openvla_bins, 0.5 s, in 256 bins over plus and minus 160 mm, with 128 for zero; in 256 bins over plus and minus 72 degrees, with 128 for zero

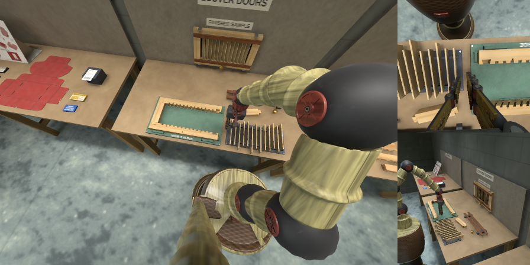R 192 -43 825, -1 40 92, -98 -17 6, 15. Base. Head 11 66. Camera 847, 0 -41 -91

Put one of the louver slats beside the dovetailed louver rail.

147 139 150 128 128 128 29 128 128 128 128 128
